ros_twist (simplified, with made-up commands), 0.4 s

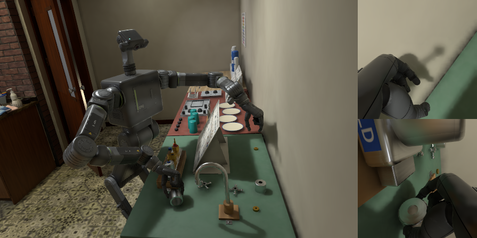R 379 -224 38, 45 -43 -78, 69 73 0, 31, tips 15 15 124, 15 78 125, 6 43 65, -9 40 58, -21 40 52. L 585 212 203, 0 0 -100, -100 -4 0, 21, tips 15 -22 124, 15 -72 125, 6 -43 75, -10 -40 66, -21 -39 60. Base. Camera 978 -911 747, -57 74 -36, 81 57 -11

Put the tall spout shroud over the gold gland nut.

right_twist: {linear: {x: 0.002, y: -0.005, z: 0.027}, angular: {x: 0.49, y: 0.53, z: 0.00}}
right_gripper: {position: 0.017}
right_thumb: {thumb_x: 0.000, thumb_y: 0.000, thumb_z: 0.000}
right_index: {index_x: 0.000, index_y: 0.000, index_z: 0.000}
right_middle: {middle_x: 0.000, middle_y: 0.003, middle_z: -0.001}
right_ring: {ring_x: -0.002, ring_y: 0.004, ring_z: -0.003}
right_little: {little_x: 0.000, little_y: 0.000, little_z: 0.000}
left_twist: {linear: {x: 0.000, y: 0.000, z: 0.000}, angular: {x: 0.00, y: 0.00, z: 0.00}}
left_gripper: {position: 0.021}
left_thumb: {thumb_x: 0.000, thumb_y: 0.000, thumb_z: 0.000}
left_index: {index_x: 0.000, index_y: 0.000, index_z: 0.000}
left_middle: {middle_x: 0.000, middle_y: 0.000, middle_z: 0.000}
left_ring: {ring_x: 0.000, ring_y: 0.000, ring_z: 0.000}
left_little: {little_x: 0.000, little_y: 0.000, little_z: 0.000}
cmd_vel: {linear: {x: 0.000, y: 0.000}, angular: {z: 0.000}}
